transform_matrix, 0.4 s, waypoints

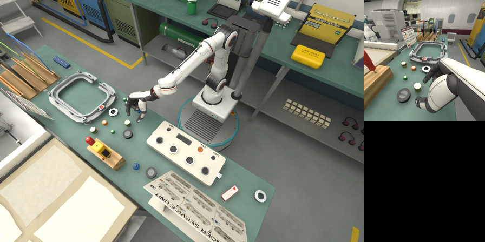R 642 -223 80, 58 0 -82, -1 -100 0, 31, tips 22 30 177, 22 103 178, 9 62 106, -14 57 94, -30 56 84. Base. Camera 902 294 926, -41 -28 -87, -58 81 1
matrix: 0.817 -0.010 0.576 0.642 -0.010 -1.000 -0.003 -0.223 0.576 -0.003 -0.817 0.080; gripper: 0.031; thumb: 0.022 0.030 0.177; index: 0.022 0.103 0.178; middle: 0.009 0.062 0.106; ring: -0.014 0.057 0.094; little: -0.030 0.056 0.084
base: 0.000 0.000 0.000

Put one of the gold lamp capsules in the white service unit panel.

matrix: 0.838 0.007 0.546 0.650 0.010 -1.000 -0.002 -0.254 0.546 0.008 -0.838 0.076; gripper: 0.032; thumb: 0.022 0.029 0.177
